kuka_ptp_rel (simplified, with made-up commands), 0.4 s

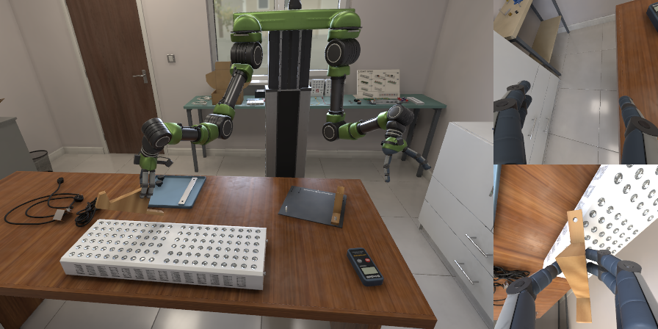R joints 29 40 70 -39 -108 -66, 619 -596 198, 29 -21 -94, 83 54 14, 24, tips 0 -20 143, 12 20 146, -12 21 146. L joints 34 -4 126 37 -106 48, 491 399 183, 64 28 -72, -3 -92 -38, 126, tips 0 75 145, 12 -74 147, -12 -74 147. Torso joints 606. Base. Camera 1424 -205 704, -89 -2 -45, -1 100 -3

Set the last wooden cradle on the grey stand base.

R: PTP_REL {A1 -1.52, A2 -0.74, A3 1.43, A4 20.64, A5 -0.02, A6 26.48}
R: GRIP(9.0)
